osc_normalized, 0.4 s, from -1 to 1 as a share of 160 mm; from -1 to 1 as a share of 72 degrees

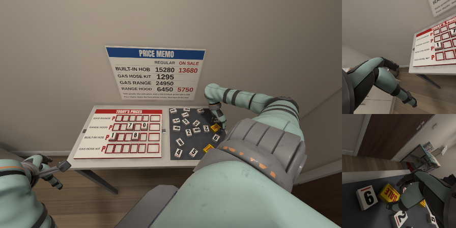R 164 -574 46, 0 1 -100, -97 24 0, 48, tips 13 9 105, 18 69 105, 3 70 105. L 396 82 218, 0 0 -100, -100 0 0, 81, tips 13 10 103, 18 -89 104, 3 -90 105. Base. Head -47 47. Camera 79 -61 631, 42 -50 -76, -73 -69 5

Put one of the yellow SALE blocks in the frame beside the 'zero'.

[-0.021, -0.013, -0.105, 0.001, 0.001, 0.007, -0.13, 0.000, 0.012, 0.000, 0.000, -0.014, 0.000, 0.000, -0.017, 0.000, 0.000, 0.000, 0.000, 0.000, 0.000, 0.000, -1.00, 0.000, 0.000, 0.000, 0.000, 0.000, 0.000, 0.000, 0.000, 0.000, 0.000, 0.000, 0.000, 0.000, 0.000]
